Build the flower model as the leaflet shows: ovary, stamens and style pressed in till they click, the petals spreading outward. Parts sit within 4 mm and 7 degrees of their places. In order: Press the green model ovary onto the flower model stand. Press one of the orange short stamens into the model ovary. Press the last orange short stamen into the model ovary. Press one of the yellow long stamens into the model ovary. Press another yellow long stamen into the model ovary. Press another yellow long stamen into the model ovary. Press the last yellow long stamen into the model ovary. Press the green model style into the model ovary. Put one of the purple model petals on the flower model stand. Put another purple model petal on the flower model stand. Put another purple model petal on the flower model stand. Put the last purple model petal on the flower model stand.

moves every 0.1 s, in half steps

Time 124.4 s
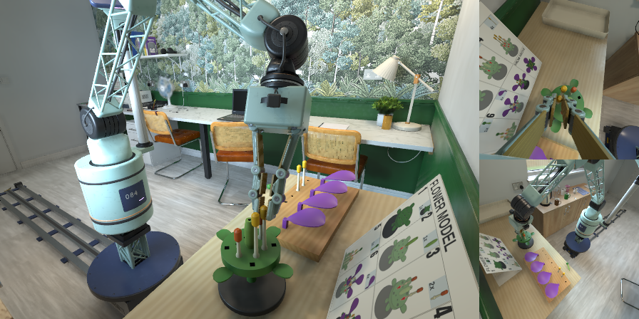C522 R510573358482591462409500542014e441442452

R500516500
R500518500
hold
R498508500
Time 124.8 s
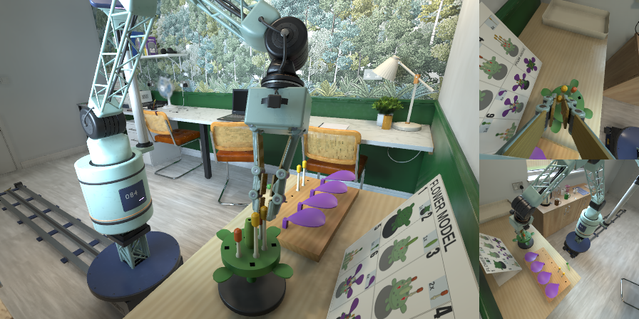C522 R511574358482590461409500542014e441442452

R498502500
R498500500
hold
hold
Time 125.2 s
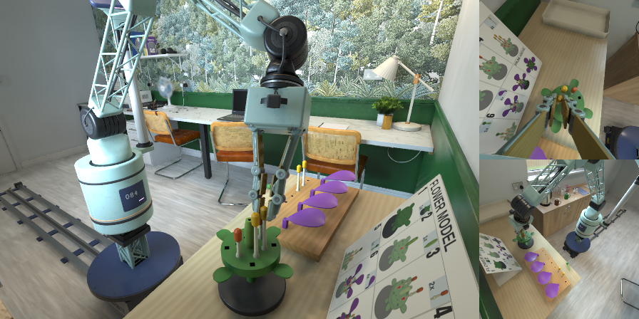C522 R510574358483591462409500542014e440442452

R500500502502500500514
hold
hold
hold
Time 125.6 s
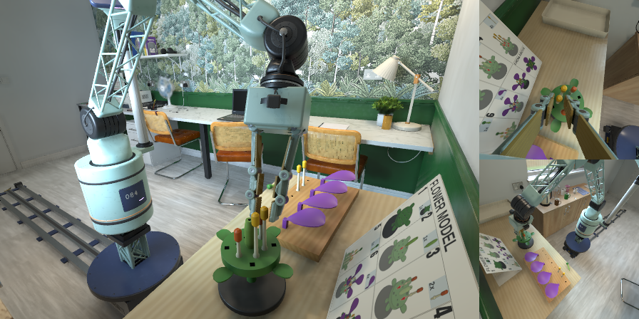C522 R510574359483591462409500542029e440442451

hold
hold
R502484502
R504456509
R511434527500494500500
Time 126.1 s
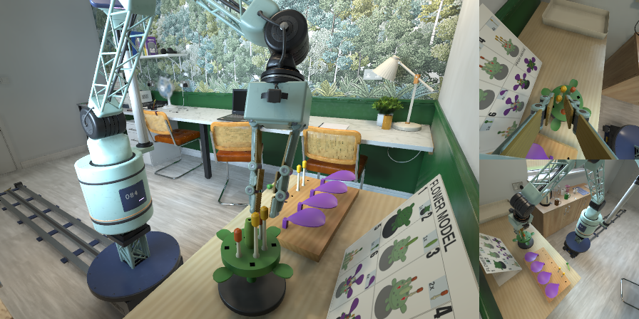C522 R511569359483591463409500542029e439440453

R520432553500482500500
R528444579500474500500
R533464594500470500500
R536484600500468502500
